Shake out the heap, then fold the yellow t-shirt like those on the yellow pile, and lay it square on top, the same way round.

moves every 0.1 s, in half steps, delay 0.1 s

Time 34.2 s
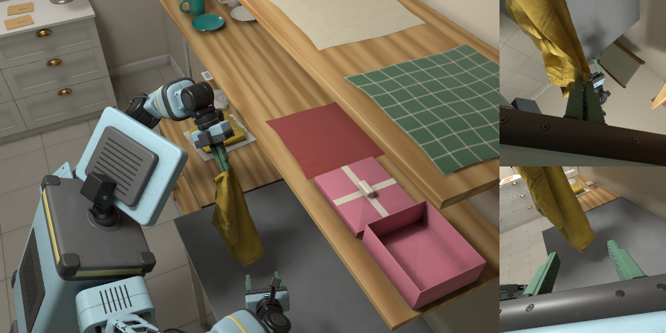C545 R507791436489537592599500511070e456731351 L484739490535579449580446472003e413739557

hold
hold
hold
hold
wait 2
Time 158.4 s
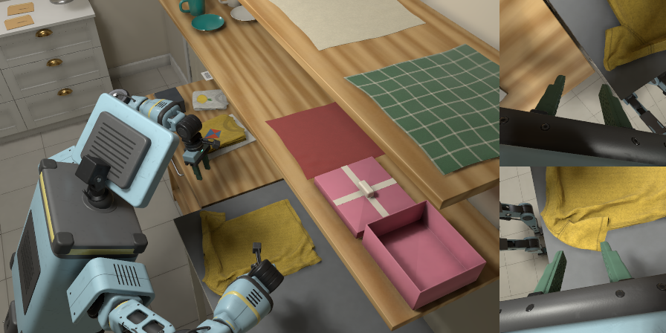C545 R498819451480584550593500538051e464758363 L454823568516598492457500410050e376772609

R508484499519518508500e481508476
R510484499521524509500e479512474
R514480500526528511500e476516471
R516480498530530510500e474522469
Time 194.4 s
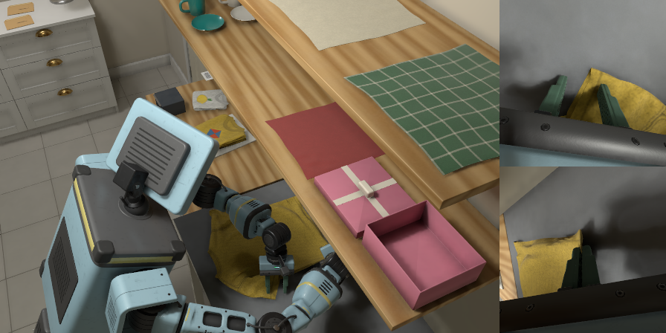C545 R568854495508574567544558432002e512807401 L519858463501594466400500496045e460806532

hold
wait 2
L500500500500500500491
hold
hold
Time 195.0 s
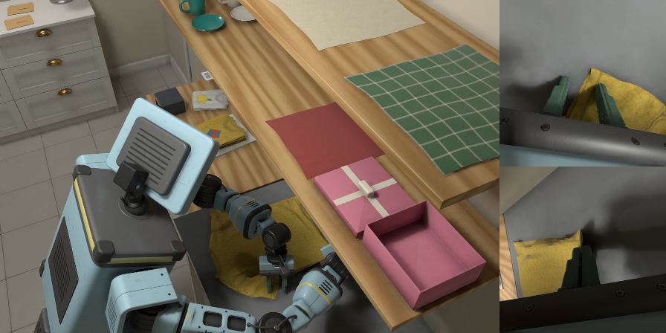C545 R568854495508574567544558432002e512807401 L519858463501594466400500496036e460806532

L502502500
L502504500500500498491
hold
hold
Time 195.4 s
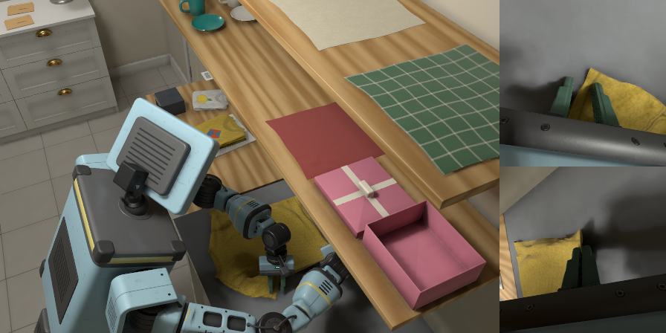C545 R568854495508574567544558432002e512807401 L519858463502594466400500496027e460806532

L502504500
L502504498500500500491
hold
L502504500500500500497
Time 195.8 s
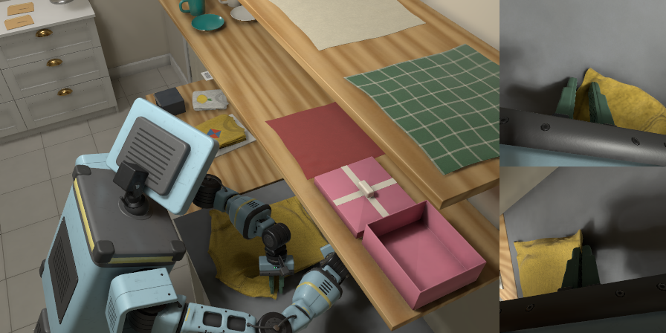C545 R568854495508574567544558432002e512807401 L519858463501594466400500496019e460806532

hold
L502506500
hold
L502506500500498498492
L502504500500498498492
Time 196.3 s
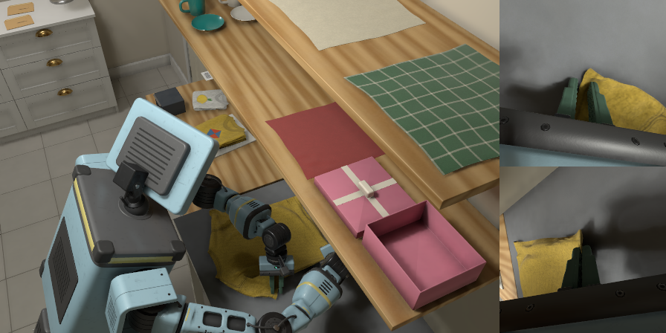C545 R568854495508574567544558432002e512807401 L519858463501594466400500496009e460806532

L502506502500500500495
hold
hold
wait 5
L500498496503506492500
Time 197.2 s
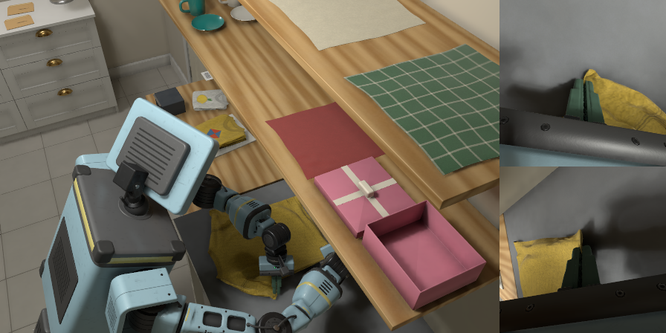C545 R568854495508574567544558432002e512807401 L519858462501594465400500496002e460807532

L499490490506514485500
L496484486508516481500
L494482487506516483500
L495482489506518483500
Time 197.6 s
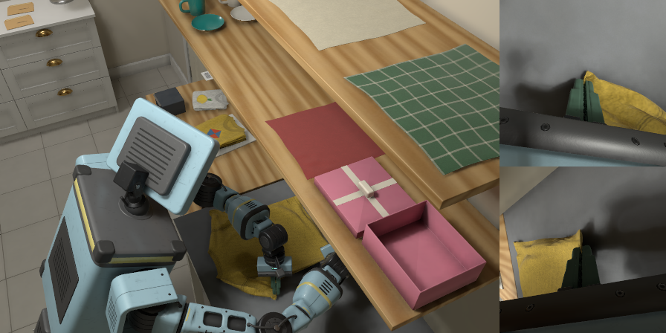C545 R568854495508574567544558432002e512807401 L519856461507595468400509504002e460805533

L496484486506518483500
L488492483506520485500
L479500478505526489500
L475504479505528493500
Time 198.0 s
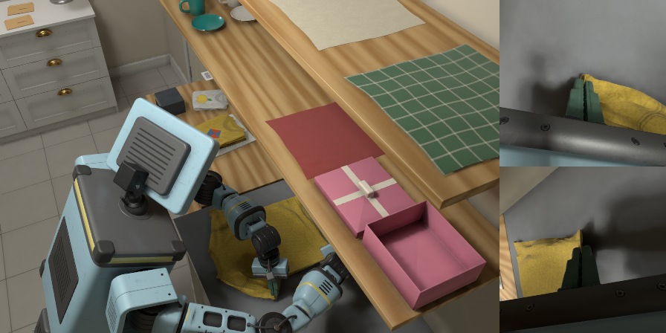C545 R568854495508574567544558432002e512807401 L517853458514595471404520518002e460803533

L475506477505528493500
L475504477505528491500
L475504477503528492500
L475504479503528494500
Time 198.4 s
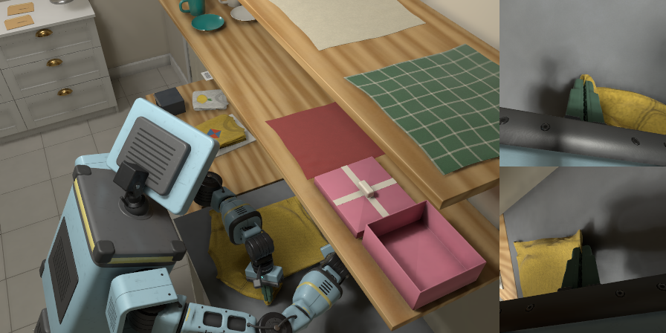C545 R568854495508574567544558432002e512807401 L512854453514595472411524539002e460804532

L475506479505526493500
L484504486503516496500e503492494
hold
hold
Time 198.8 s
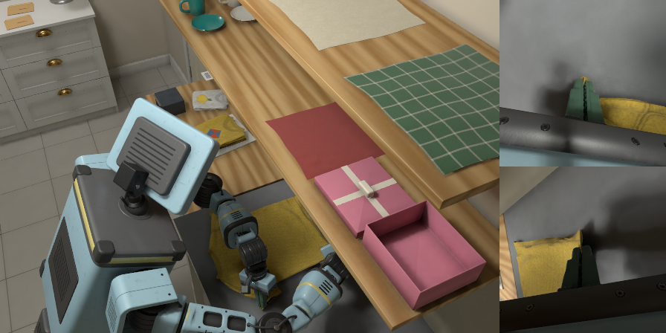C545 R568854495508574567544558432002e512807401 L507855448513595473420527554002e461803530

hold
hold
hold
L505500493494502497500
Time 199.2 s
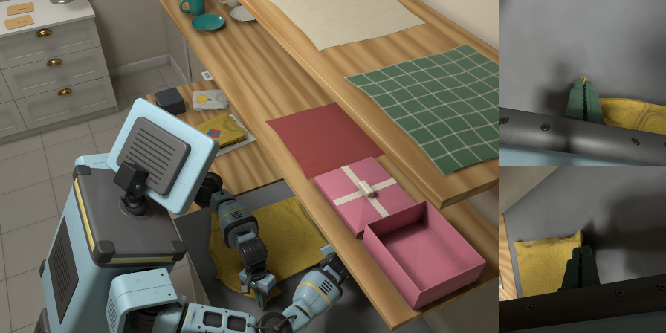C545 R568854495508574567544558432002e512807401 L507855448513595472420527554002e461803530

L512498484487504494500
L514498480485504492500
L512500480485502492500
L507500489
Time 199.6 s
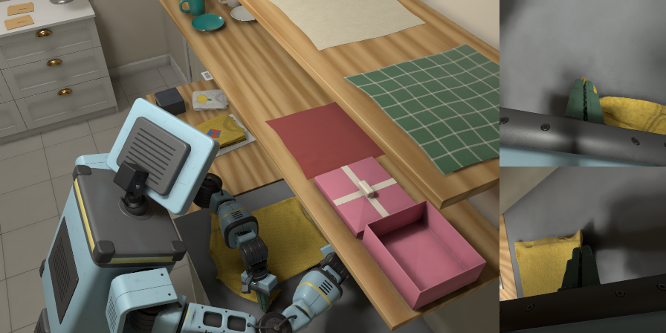C545 R568854495508574567544558432002e512807401 L509854445517592464423535554002e460805531

hold
hold
L500500498
R500498500 L500496500500502500500
R498492502496502497500 L497480504500508498500
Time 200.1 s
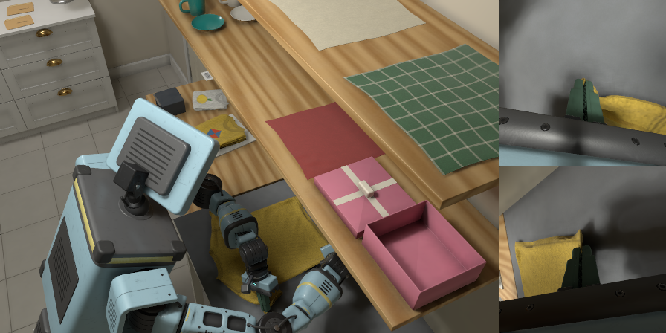C545 R568854495508574567544558432002e512807401 L510854444518591462424537553002e460806531

R499484504491502495500 L495460509501512496500
R499482504489502493500 L493448511503514496500
R497482504489504493500 L494450513503514496500
R497486506491504495500 L494458517503514496500
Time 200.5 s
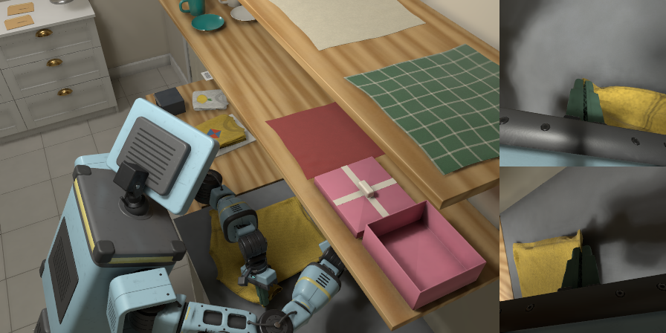C545 R568851496512577562545552427002e513804401 L509846446517591462430538560002e460803533

R497488510491502495500 L492466519503512496500
R495490511493500495500 L491468521503510496500
R495488511493502495500 L489470524501508496500
R495488509494502497500 L489470524502510498500
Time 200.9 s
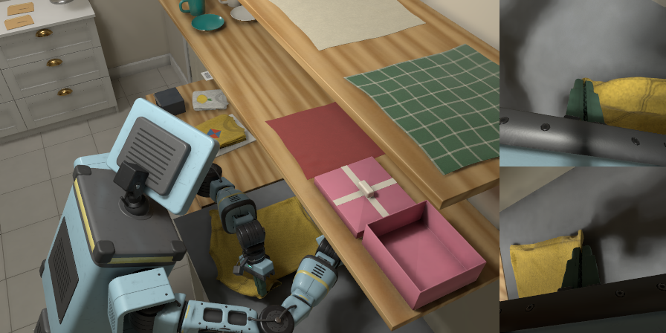C545 R567848498516580558546546424002e514801403 L507838451517591463436539566002e461798538

R495490511494502497500 L491470523504510498500e499476522
R494492513493502495500 L489474528504510498500
R494490515493502495500 L486478532503510496500
R494492515493502495500 L484480534501510496500
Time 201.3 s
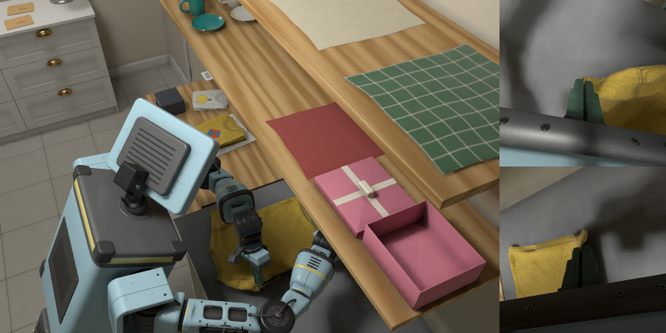C545 R566846500520582553546540421002e515798405 L505832456516592463442539571002e460794543

R494494513491502495500 L484480534502510498500
R494494515492502497500 L486480534502510498500
R494492515494502497500 L486480534504508498500
R494494515493502495500 L485486538504508498500
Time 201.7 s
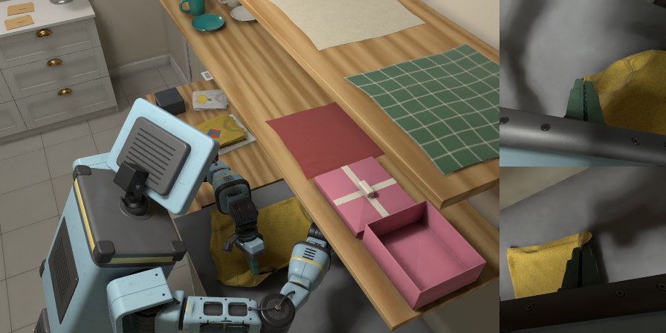C545 R565844503523584548546534418002e515796409 L501828464516592463448539576002e458793550

R492496515493502495500 L483492538501510496500
R492498517494502497500 L483494538501510496500
R492498517494502497500e500486520 L483494538504510498500
R492498517493502495500 L483492538504510498500
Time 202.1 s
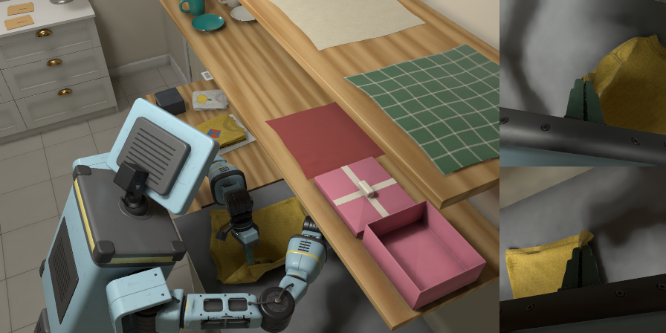C545 R563843507526586544546529416002e515794412 L498826472516592464454539580002e455792558

R494498515493502495500 L485494538502510498500
R492500517494502497500 L485500538502508498500e480496537
R494502517494502497500 L483504538502508498500
R492502515494502497500 L483506538504510498500
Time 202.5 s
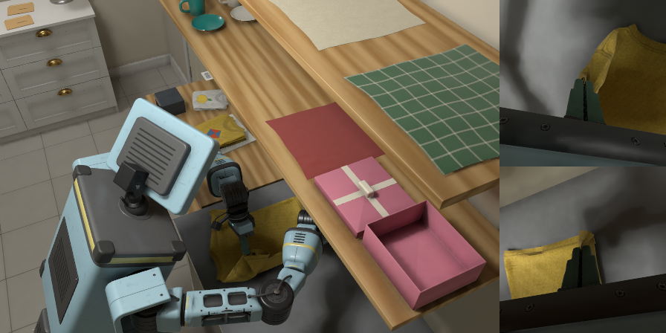C545 R561843510530587539545523414002e515792417 L494825480516592465461538583002e451791565

R492502515494502497500 L483506538504510498500
R494502517493502495500 L483506538502508498500
R492502517493502495500 L483508538501508496500
R492504515492502497500 L485512538503510496500
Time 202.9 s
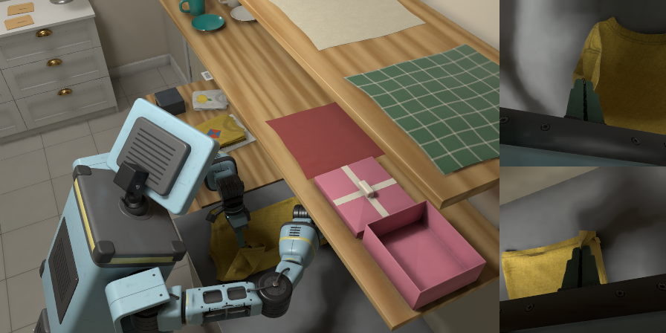C545 R560844514533588535545518412002e514791422 L490826488515593465467538587002e446792573

R494506515492502497500 L486516534504510498500
R496508515494502497500 L486520534502510498500
R494508515493502495500 L486520534502510498500
R494508513493502495500 L484518534504510498500
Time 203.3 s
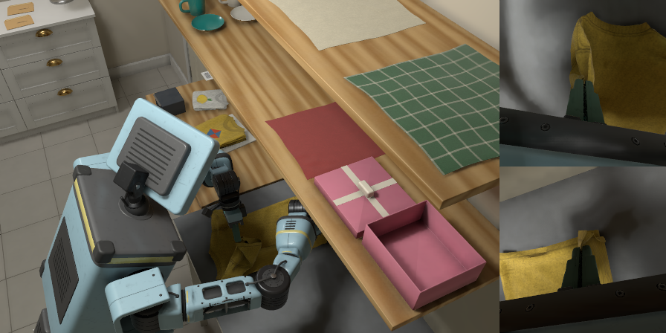C545 R558845517536588530544512411002e513791427 L487830496515593466475537589002e441795579

R492508515494502497500 L484522534504510498500
R494510515492502497500 L486530534503512496500e467508530
R494516515489502495500 L486538534503512496500
R494516515489504493500 L484542534503514496500
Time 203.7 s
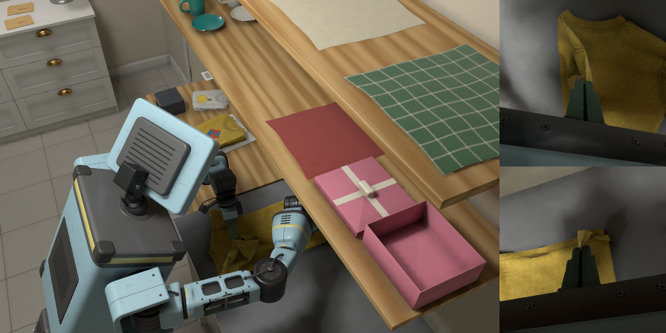C545 R557846520539589525543507410002e512791433 L484834502515593467482535592002e434797585

R494518513489504493500 L486546532503514496500
R495516509489502495500 L491546523503514496500
R497518506491502495500 L494548515503514496500
R499518504491504495500 L496550513503514496500
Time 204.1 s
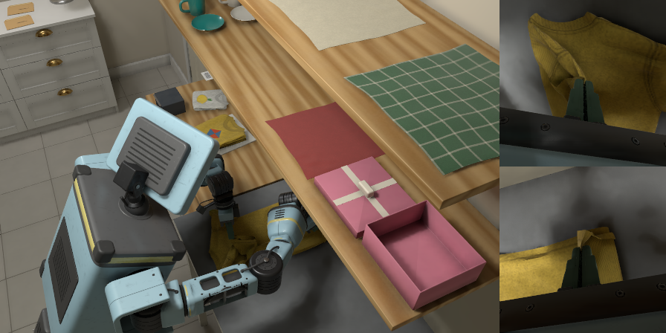C545 R556850522543589516541497409002e509792440 L481845509514594468494533594002e428801589

R497518504491504495500 L495546511501512496500
R498510502494502497500 L497528506502508498500
hold
hold
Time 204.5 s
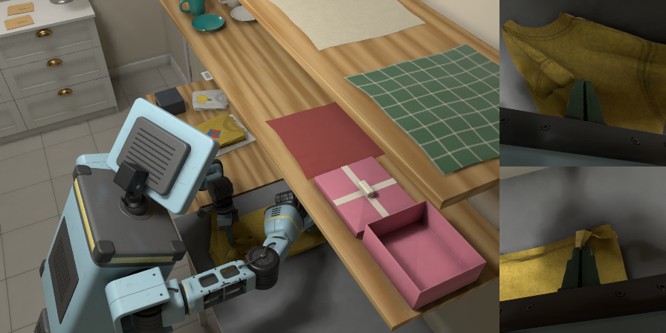C545 R555853523546588511539491408002e507793445 L480853511514594469502532595002e425805590

hold
hold
R498504502 L499504504
R499508504 L495508509
R499510504 L493510511
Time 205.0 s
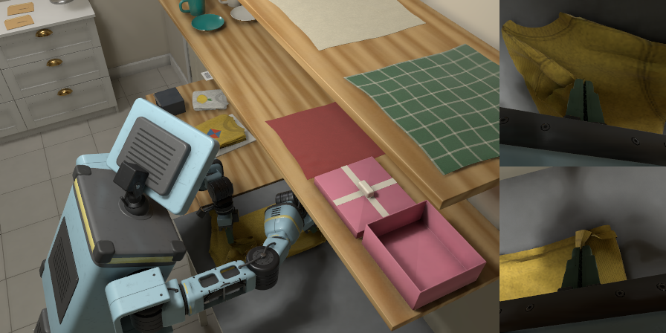C545 R555854523546588511539491408002e507793445 L480853511514594469502531595002e425805590

R499508504 L493510511
R498506502
L498502502
hold
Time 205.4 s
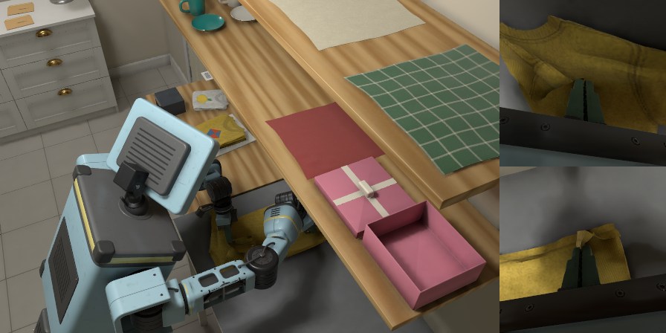C545 R555855524546588511539491408002e506794446 L478855513514594469502531595002e422806591

hold
hold
R500500500500500500518 L500500500500500500518
hold
hold
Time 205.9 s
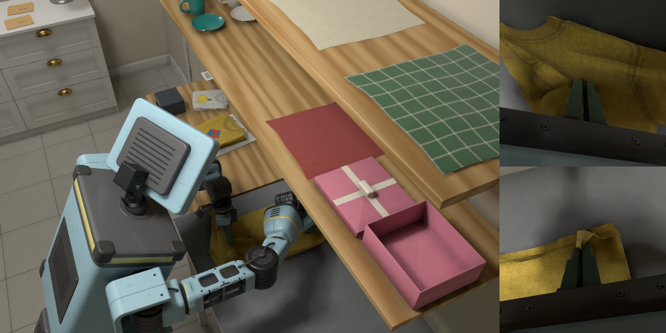C545 R555855524546588511539491408011e506794446 L478855513514594469502531595011e422806591

hold
hold
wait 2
R492474497e507478491 L497476504500500500503
R481448494500500500505e512462482 L495450511500500500505
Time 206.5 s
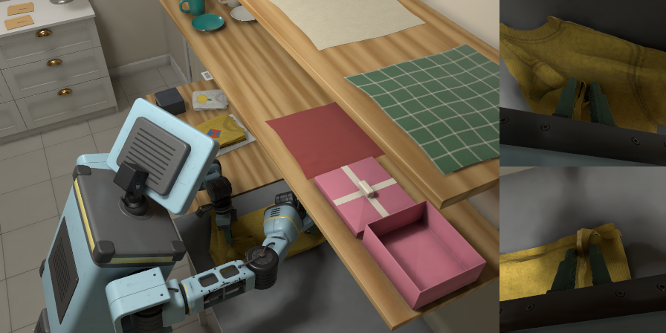C545 R555855524546588511539491408020e506794446 L478855513514594469502531595022e422806591

R477434493 L494438513
R477442491500498500500 L494442513498498500500
R480462488498492502500 L498462520497486504500
R484478486497488504500 L503482528495472507500
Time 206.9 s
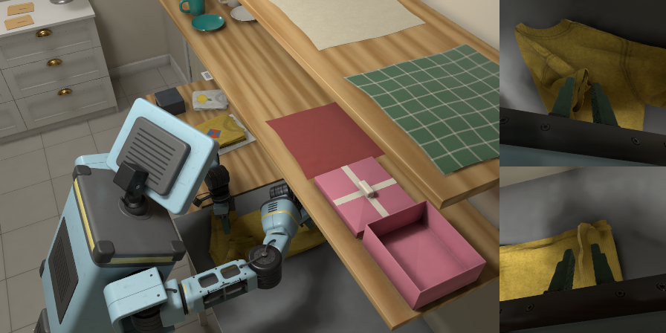C545 R550842522546588512540491409025e509787441 L477842516514594468500532595025e421800593

R484488486495486505500 L504492530493466509500e476492515
R484488486497484504504 L504492532493464509504e476490515
R482488486497484504500 L506492532493464509500
R484490486495484505500 L506492530493466507500
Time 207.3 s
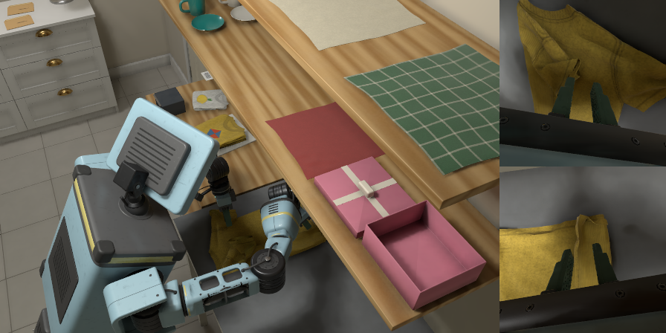C545 R546839519542590514550490414029e511784436 L478840523517593467474536590025e416798596

R484488486494484503500 L506492532495466507500
R484490484496484502500 L504492532495466509505
R484488484497484504500 L506492532493464509500
R484488486497484504503 L506492530493464509500
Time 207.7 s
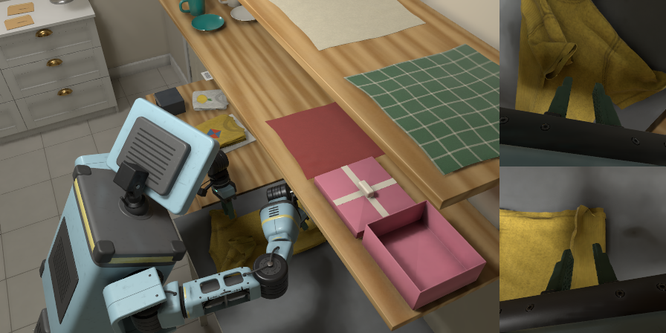C545 R543837516538591516561488421029e512783431 L479838530520593468450538578031e412798599

R484488486495484505500e504488481 L504492530493466509500
R484490486495484505500e504488481 L504492532493466509500
R484488486497484504500e504488479 L506492532493466509500
R482490486497484504500 L506492532493464509504
